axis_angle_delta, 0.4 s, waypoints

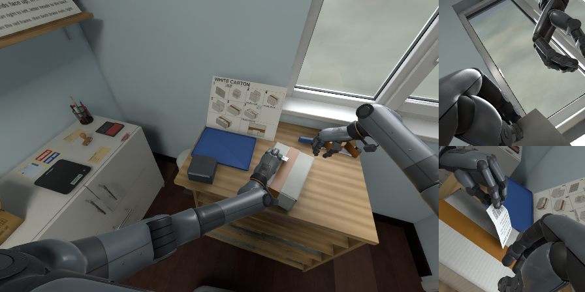R 650 -310 224, -2 -5 -100, 43 90 -5, 13, tips 17 32 123, 25 62 125, 6 61 124, -14 62 121. L 641 -152 180, 82 -38 -42, -39 17 -91, 0, tips 17 -40 123, 24 -52 125, 6 -52 125, -13 -47 120. Base. Camera 128 12 782, 66 11 -74, 16 -99 0

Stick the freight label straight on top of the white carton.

right position: 3.8 7.2 -2.6; rotation: -0.91 0.39 0.10 0.1; gripper: 1.3; thumb: 0.0 0.0 0.0; index: 0.0 0.0 -0.1; middle: 0.0 0.0 0.0; ring: 0.0 0.0 0.0
left position: -1.5 0.7 -2.4; gripper: 0.1; thumb: 0.2 -1.1 -0.4; index: -0.1 0.6 -0.2; middle: 0.0 0.5 -0.2; ring: 0.0 -0.1 0.1
base: 0.0 0.0 0.0
